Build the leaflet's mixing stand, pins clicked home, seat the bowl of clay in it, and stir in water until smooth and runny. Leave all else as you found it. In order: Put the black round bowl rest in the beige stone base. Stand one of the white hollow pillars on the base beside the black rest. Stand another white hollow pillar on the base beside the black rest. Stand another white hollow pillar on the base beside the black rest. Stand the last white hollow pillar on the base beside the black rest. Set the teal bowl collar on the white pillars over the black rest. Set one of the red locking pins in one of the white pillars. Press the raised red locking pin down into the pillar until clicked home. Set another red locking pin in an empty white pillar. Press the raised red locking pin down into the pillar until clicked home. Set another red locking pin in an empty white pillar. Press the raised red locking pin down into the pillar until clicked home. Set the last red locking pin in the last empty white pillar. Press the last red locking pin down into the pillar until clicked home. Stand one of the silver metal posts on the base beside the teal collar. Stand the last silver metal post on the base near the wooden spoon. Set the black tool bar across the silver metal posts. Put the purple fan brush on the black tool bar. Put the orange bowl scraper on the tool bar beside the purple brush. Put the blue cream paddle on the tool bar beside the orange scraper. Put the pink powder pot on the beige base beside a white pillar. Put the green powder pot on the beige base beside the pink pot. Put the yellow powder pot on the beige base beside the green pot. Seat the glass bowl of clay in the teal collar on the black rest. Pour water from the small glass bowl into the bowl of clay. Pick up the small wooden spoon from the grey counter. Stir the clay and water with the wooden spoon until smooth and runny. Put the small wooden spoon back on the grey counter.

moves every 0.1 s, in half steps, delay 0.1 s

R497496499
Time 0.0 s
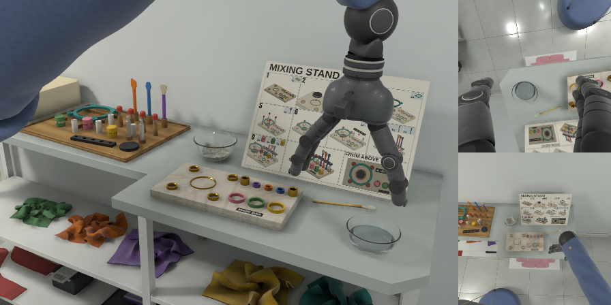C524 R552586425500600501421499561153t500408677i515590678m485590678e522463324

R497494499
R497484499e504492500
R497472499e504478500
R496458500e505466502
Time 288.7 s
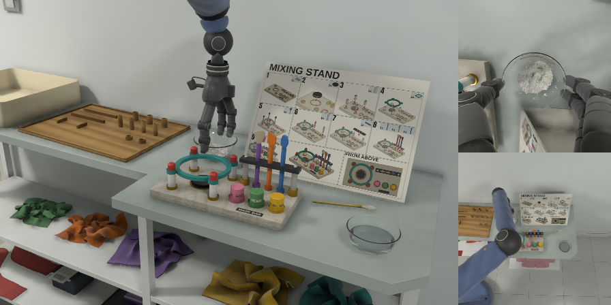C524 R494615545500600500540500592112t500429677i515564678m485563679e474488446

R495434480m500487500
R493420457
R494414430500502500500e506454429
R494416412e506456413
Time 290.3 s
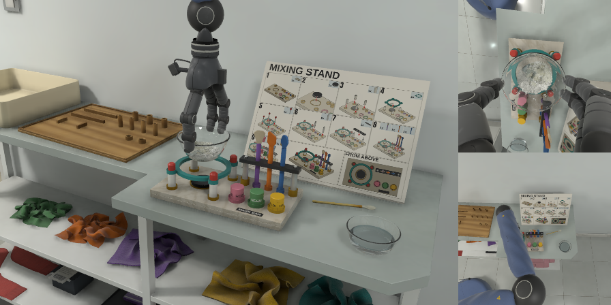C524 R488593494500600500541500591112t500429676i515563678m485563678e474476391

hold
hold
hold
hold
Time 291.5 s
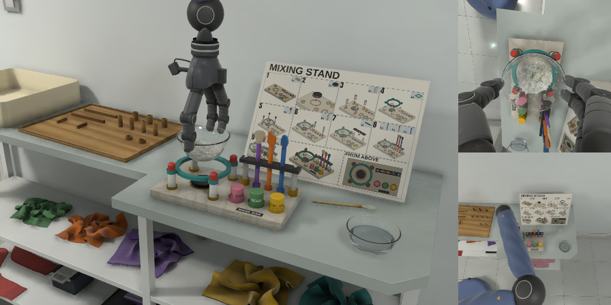C524 R488593494500600500541500591112t500429676i515563678m485563678e474476391

hold
hold
hold
hold
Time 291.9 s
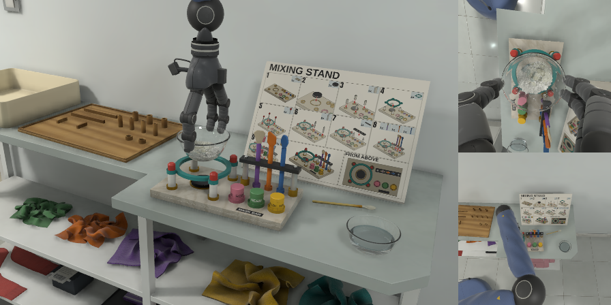C524 R488593494500600500541500591112t500429676i515563678m485563678e474476391

hold
hold
hold
hold
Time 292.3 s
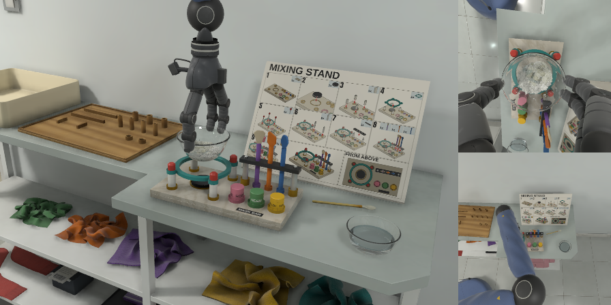C524 R488593494500600500541500591112t500429676i515563678m485563678e474476391

hold
hold
hold
Ri500487500
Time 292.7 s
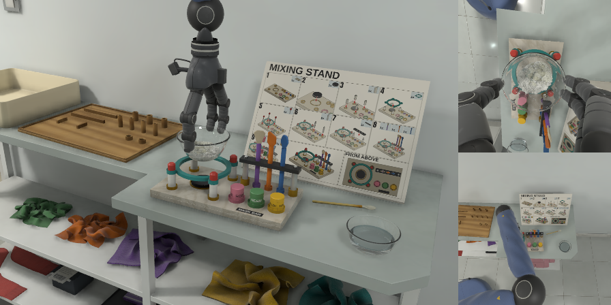C524 R488593494500600500541500591112t500429676i515563678m485563678e474476391

hold
hold
hold
hold
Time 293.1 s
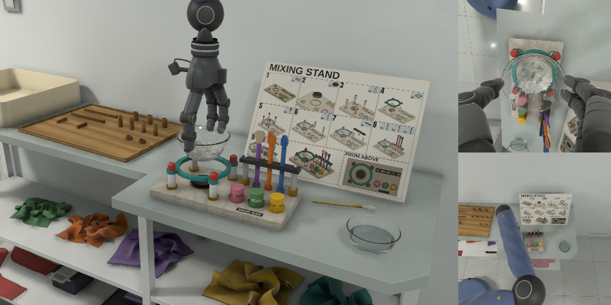C524 R488593494500600500541500591112t500429676i515564678m485563678e474476391

hold
hold
hold
R498514501
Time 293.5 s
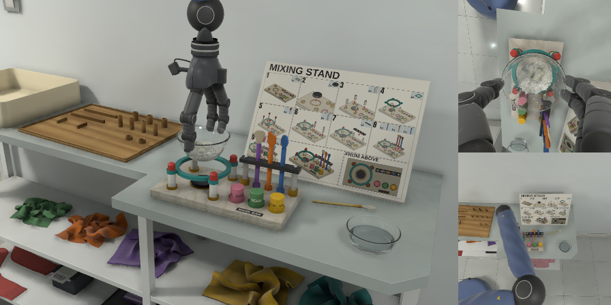C524 R488593494500600500541500591112t500429676i515564678m485563678e474476391

R498532501
R498540501
R498534501
R496522500
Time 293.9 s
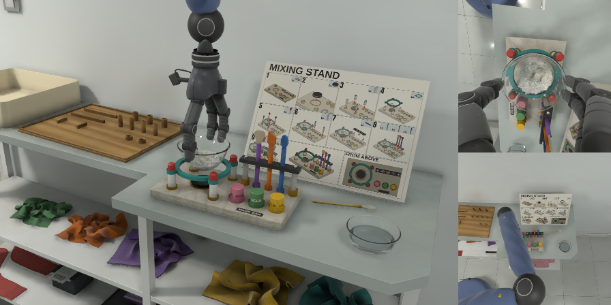C524 R489601494500600500541500591112t500429676i515564678m485563678e475480393

R496512500
R496506500
R497506499
R497506499
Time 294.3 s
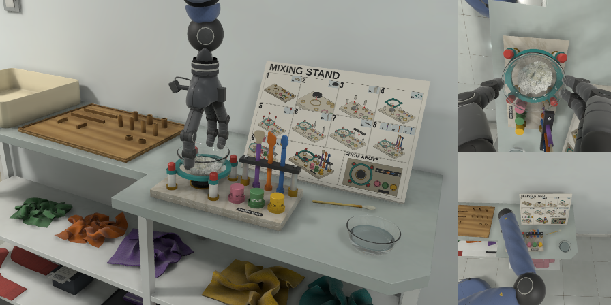C524 R488604494500600500541500591112t500429676i515564678m485563678e476482393

R498508501
R496508502e502504508
R496506500
R497506499
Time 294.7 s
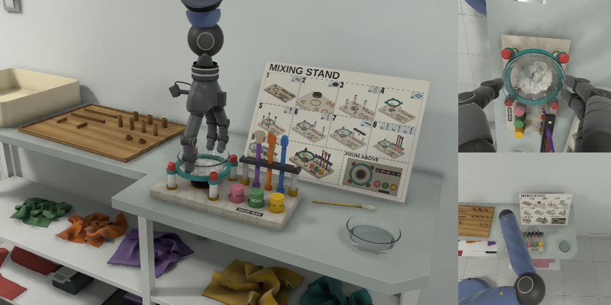C524 R488607494500600500541500591112t500429676i515564678m485563678e476482394

R497508499
hold
hold
hold
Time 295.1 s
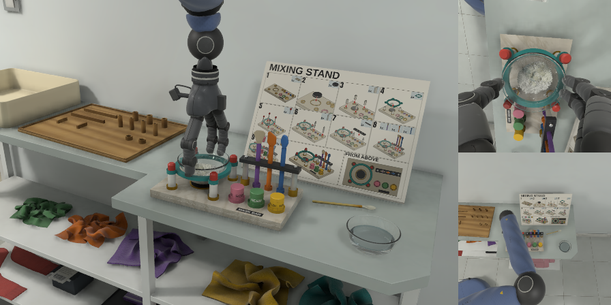C524 R489608494500600500541500591112t500429676i515564678m485563678e476483394

hold
hold
hold
hold
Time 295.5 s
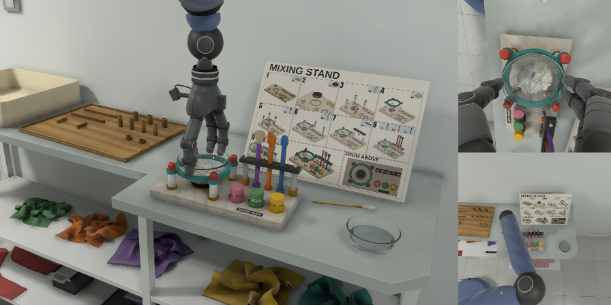C524 R488608494500600500541500591112t500429676i515564678m485563678e476483394

hold
hold
hold
hold
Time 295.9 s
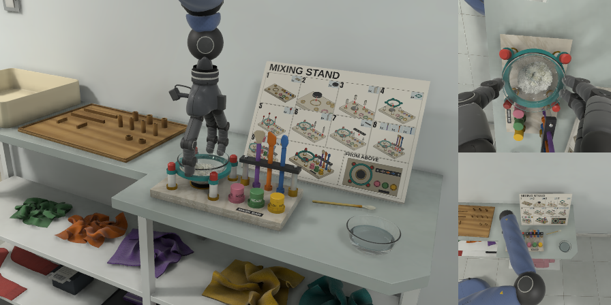C524 R488608494500600500541500591112t500429676i515564678m485563678e476483394

hold
hold
hold
hold
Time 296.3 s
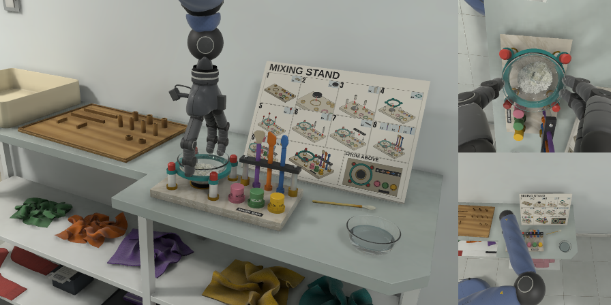C524 R488608494500600500541500591112t500429676i515564678m485563678e476483394

hold
hold
hold
hold
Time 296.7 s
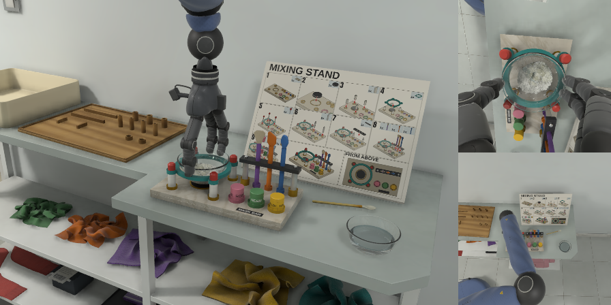C524 R488608494500600500541500591112t500429676i515564678m485563678e476483394

hold
R497498499t500510501i500492500m500493500
Rt500502500i500499500m500499500
Rt500499500i500501500m500501500
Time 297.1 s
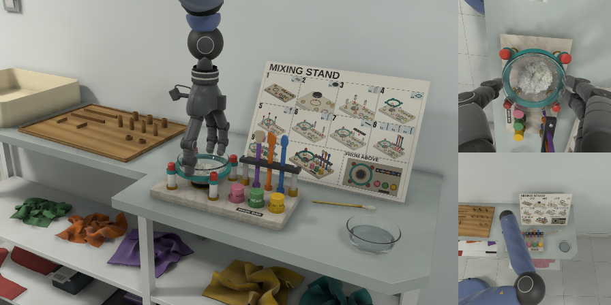C524 R489608494500600500541500591113t500428676i515564677m485563678e476483393

Rt500498500i500502500m500502500
Rt500497500i500503500m500503500
Rt500495500i500507500m500507500
Ri500508500m500509500
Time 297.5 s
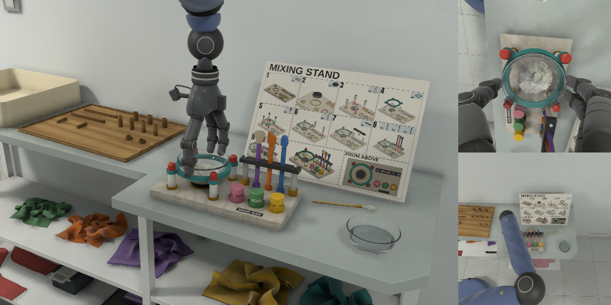C524 R489608494500600500541500591119t500426676i515567677m485566678e476483394

Rt500499500m500507500
Rt500502500m500503500
Ri500501500
hold
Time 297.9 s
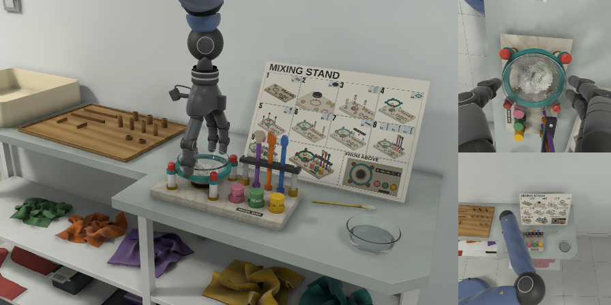C524 R489608494500600500541500591127t500425676i515574678m485573678e476483393

hold
R496492502
R496482502
R496474500
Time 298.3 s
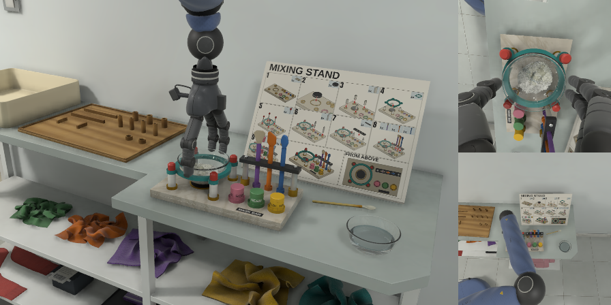C524 R488607494500600500541500591127t500425676i515574678m485573678e476483393

R497472499
R497476499
R498486501
hold
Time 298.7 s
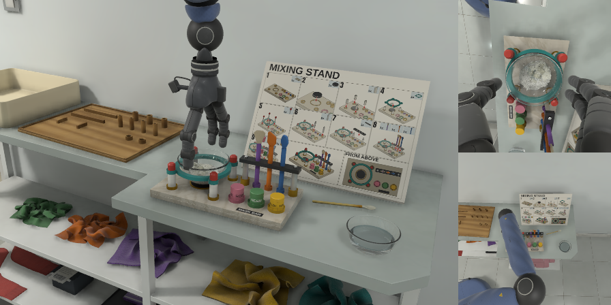C524 R488603494500600500541500591127t500425676i515574678m485573678e475481392

hold
hold
hold
R504486494500492500500t500501501i500498501
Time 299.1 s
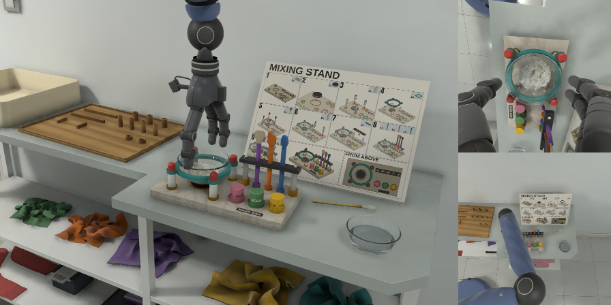C524 R488603494500600500541500591127t500425676i515574678m485573678e475481393

R512478488501482502500t500506501i500495501m500496500
R525468477500464504500t500503500i500497500m500497500e494484483
R534466469500450504500t500504501i500496501m500496501e492480479
R542462463500440504500t500499500i500500499m500499500e492480479
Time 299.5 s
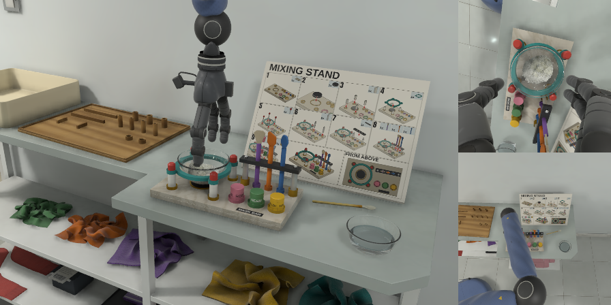C524 R494598490498600500518500598119t500429677i515570678m485570678e474478389

R548464456501436506500t500503501i500496501m500496501e492482479
R556470450499436507500t500498500i500501500m500501500
R569476444498438505500t500499499
R583488432497444504500m500502499e497492493
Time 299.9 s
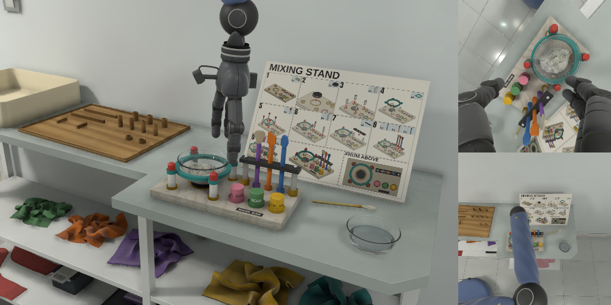C524 R506592479494600498473500596119t500428677i515569679m485569679e472474384

R597498424497448504500e498496496
R601504418497448504500e500496504
R602508417496448502500
R603508423496448502500
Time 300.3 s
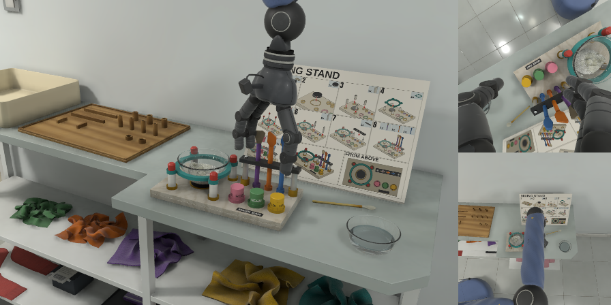C524 R527593463492600495439499579120t500428676i515570678m485570678e472473383

R606512429496448502500e510506544
R604516440496444500500e514508562
R602522450493438499500
R601526462493434499500e519538584
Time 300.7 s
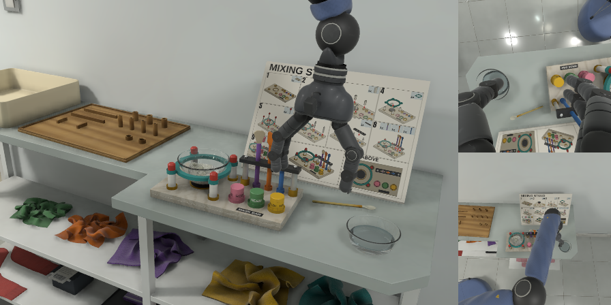C524 R549597449493599489413499549120t500428676i515570678m485570678e474474393

R603530470493434499500e519560584
R595530476495440498500e519568584
R583530479495446498500e513564580
R554528488496462497500e510560559
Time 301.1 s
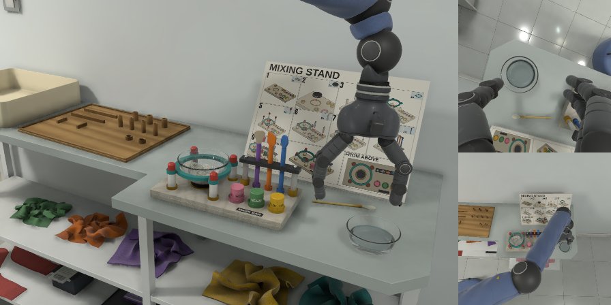C524 R568603444497599484401499512120t500428676i515570678m485570678e477482405

R526526494496480497500e506552537
R505514497498492496500e505532524
hold
hold
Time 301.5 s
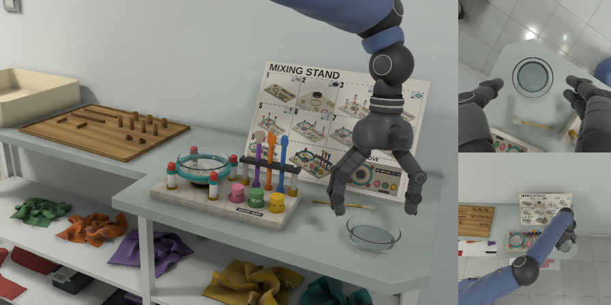C524 R574608442500598483400499498120t500428676i515570678m485570678e478489411

R496498502
R498500501
R499512498
R499526498
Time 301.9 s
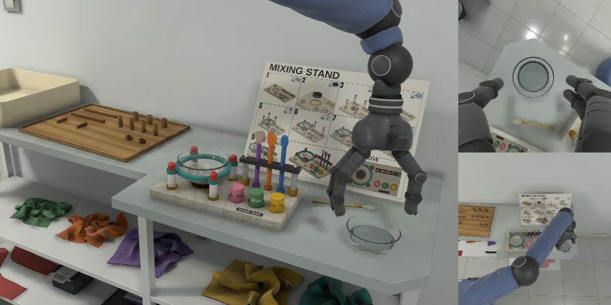C524 R574609443500599483400500498120t500428676i515570678m485570678e478489412

R498536496
R497538495
R496538491e503556512
R494532492
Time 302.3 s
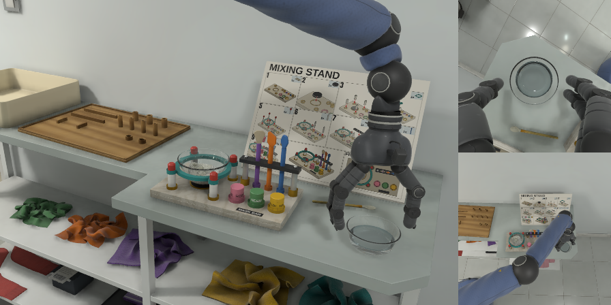C524 R574617442500598482400500498120t500428676i515570678m485570678e479496412

R495518494
hold
hold
hold
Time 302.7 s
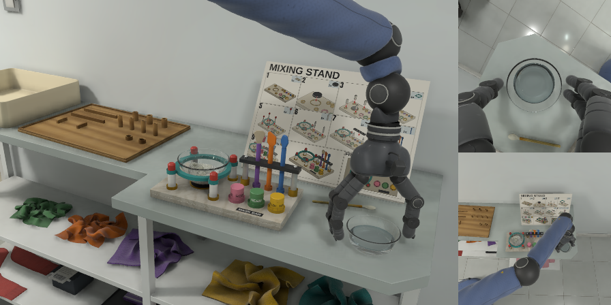C524 R574620441500598483400500498120t500428676i515570678m485570678e479498411

hold
R496498500
hold
R495498498
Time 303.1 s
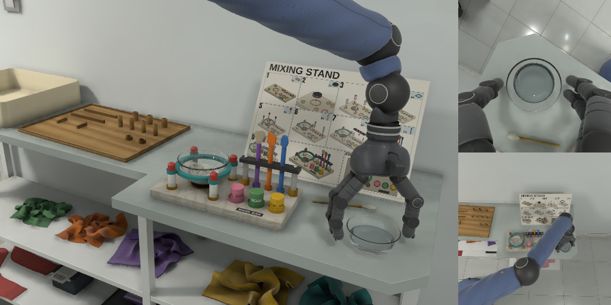C524 R574620441500598483400500498120t500428676i515570678m485570678e479498411

hold
hold
hold
Rt500510500i500493499m500491500
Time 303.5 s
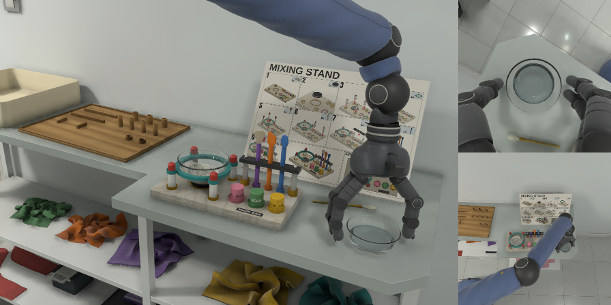C524 R574620441500599483400500498120t500428676i515570678m485570678e479498411

Rt500514500i500489499m500487500
Ri500489500m500487500
Ri500487500m500487500
Rt500491500i500487500m500487500
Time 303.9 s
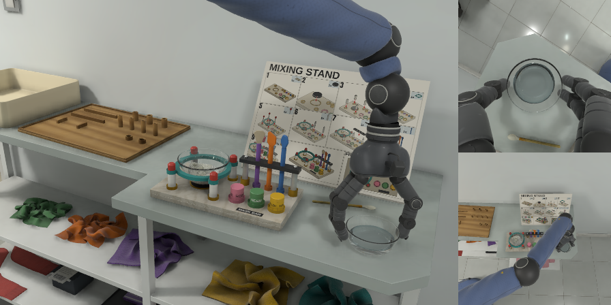C524 R574620441500599483400500498097t500440676i515560678m485558678e479498411

Ri500495500m500496500
Rt500502500i500499500
Rt500514501i500495500m500495500
Rt500526499i500485499m500484499
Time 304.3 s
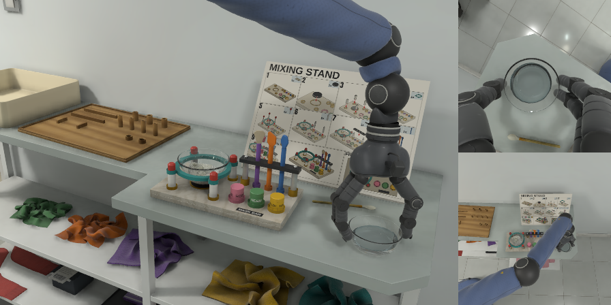C524 R574620441500599483400500498094t500437677i515553678m485551678e479498411

Rt500521499i500483498
R494484501t500520499i500482498m500482498
R489466501500498500500i500481498
R483454501500484500500
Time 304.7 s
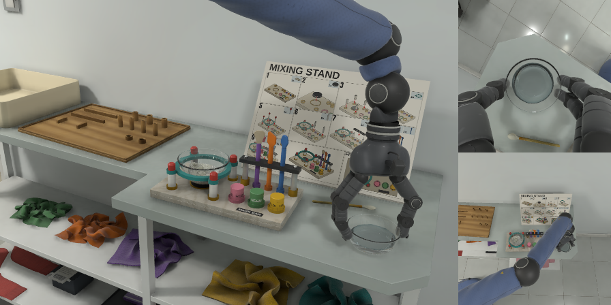C524 R574618441500598483400500498091t500439677i515553678m485551678e479496410

R474456501500462500500
R453460504500450500500
R431464512501450502500e489468425
R408462525501458502500e489478424
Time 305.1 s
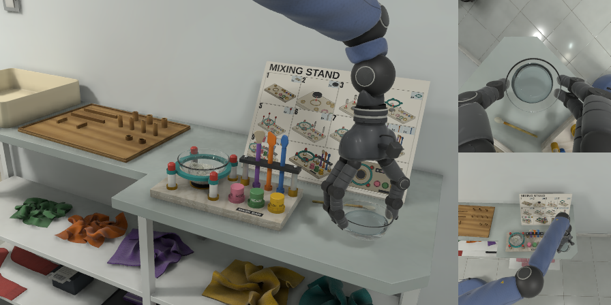C524 R565610442506598484405500467091t500439677i515553678m485551678e477486395

R389460536501466502500
R377458544500474500500
R374460546501476502500
R374462548499476503500
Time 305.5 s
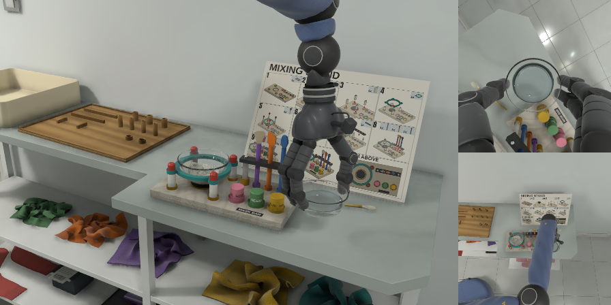C524 R542603451511598486415501447090t500439677i515553678m485551678e473481380

R377464553499476503500e493478490
R378468564499476503500e495468509
R383470570499474503500e498466525
R387476579500474504500e504476536
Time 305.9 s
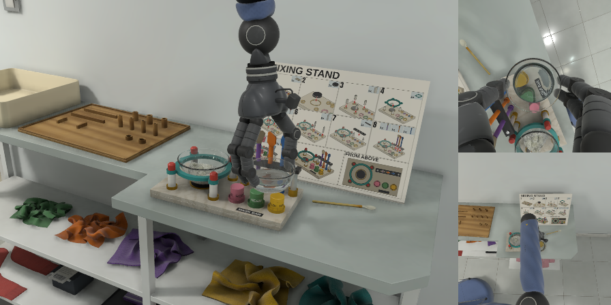C524 R517597463513598487426501433090t500439677i515553678m485551678e471474379

R392480586500474504500e507482548
R395484591501476502500e508484560
R399488596501476502500e508484574
R405490595499476503500e509486580
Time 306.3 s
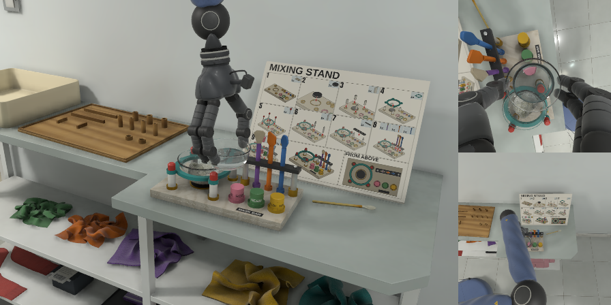C524 R498594479515598489438501422090t500439677i515553678m485551678e472471387

R414490589499478503500e507490581
R432496572501482502500e505496562
R453508546501488502500e504504542
R475510523501494502500
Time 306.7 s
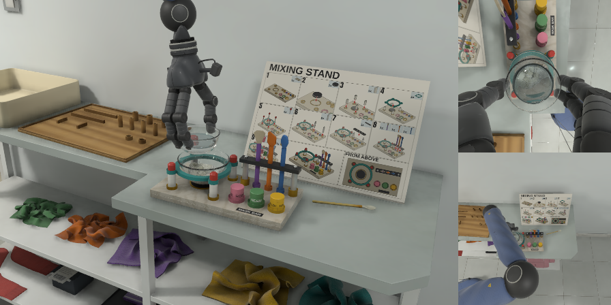C524 R483594495516598491450500413090t500439677i515553678m485551678e473467403

hold
hold
hold
hold
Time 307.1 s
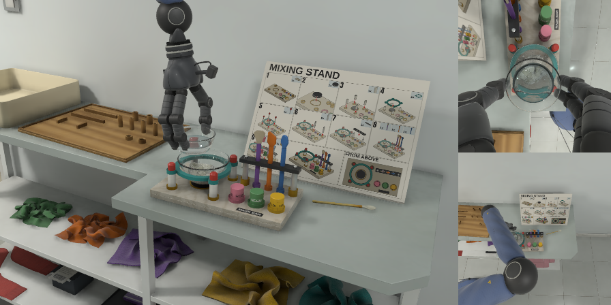C524 R481595497515598491452500412090t500439677i515553678m485551678e474468406

R496496502
hold
hold
R498494501
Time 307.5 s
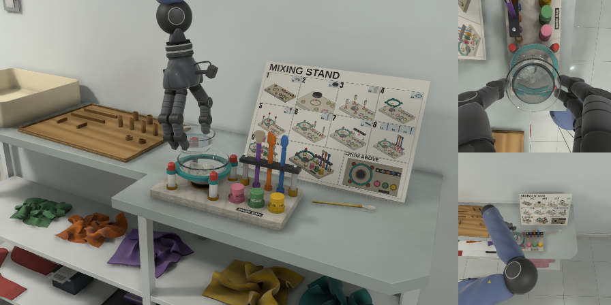C524 R481595497515598491452500412090t500439677i515553678m485551678e474468406

hold
hold
hold
R497502499507500510500
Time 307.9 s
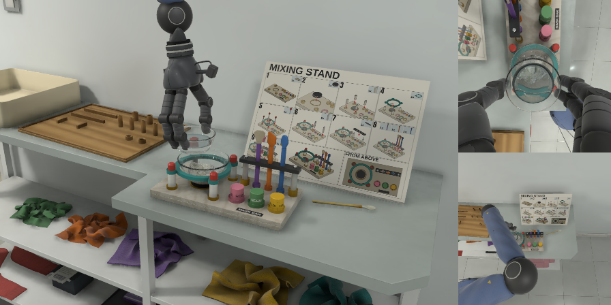C524 R481595497515598491452500412090t500439677i515553678m485551678e474468406

R496506497512500521500
R501506493515500526500
R502504495515500528500
R504502498517500527500
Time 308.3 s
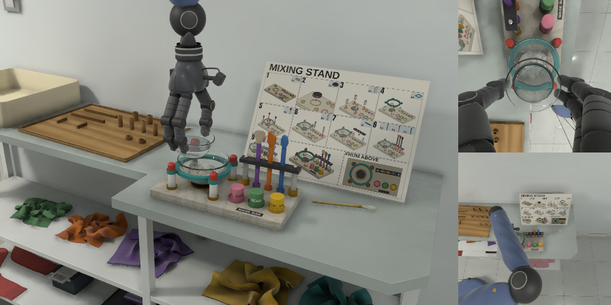C524 R481597497501600499452499412090t500439677i515553678m485551678e474472398

R502500499516500525500
R501498497512500521500
R499498498509500515500
R502496499508500512500e499512483
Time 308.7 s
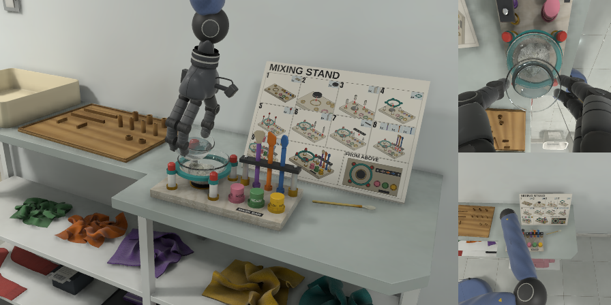C524 R482598497483598509452500412090t500439677i515553678m485551678e474479387

R501498497508500512500
R500498500508500512500
R501498497506502513500
R501498497506502513500
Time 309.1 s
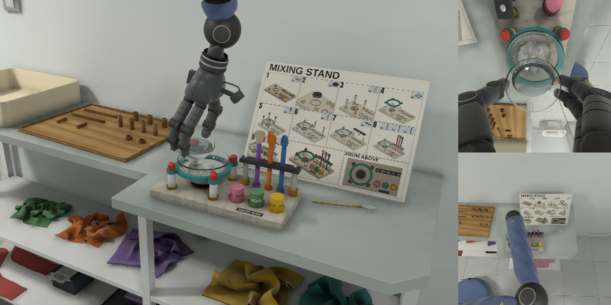C524 R482598496475596514452500412090t500439677i515553678m485551678e474481384

R501498497508500512500
R502498499508500512500
R499498498508500512500
R501498497508500512500
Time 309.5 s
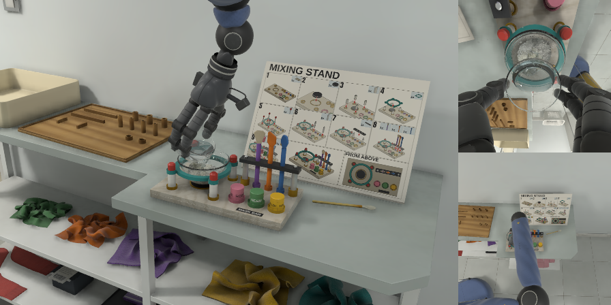C524 R483598496467593518452500412090t500439677i515553678m485551678e474483382

R501500497506500513500
R501500497506500513500
R502498499508500512500
R501498497508500512500
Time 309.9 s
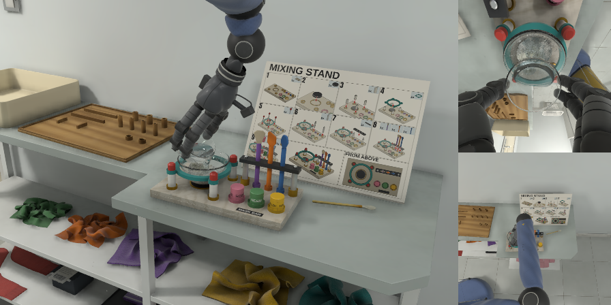C524 R483599496458588523452500412090t500439677i515553678m485551678e474487380

R501500497508500512500
R503500496506500513500
R503498496506500513500
R502498499508502512500
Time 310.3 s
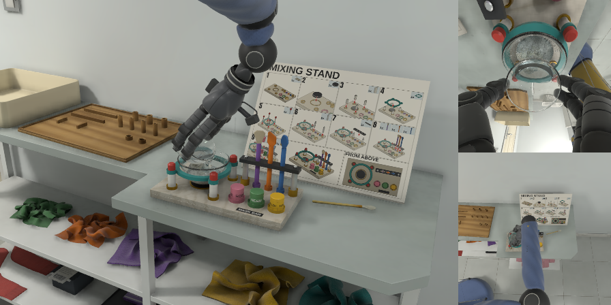C524 R484599495451583527452500412090t500439677i515553678m485551678e474489379

R501500497507500510500
R503500496504500509500
R504496498503500505500
R503496496e502498508
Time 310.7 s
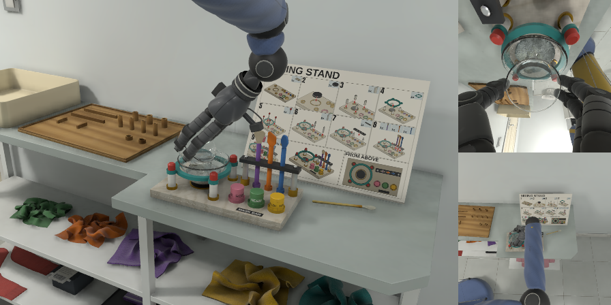C524 R485600495445578530452500412090t500439677i515553678m485551678e474492379

R501496497
R491492504493500486500
R478490510484500470500
R475486512480500463500
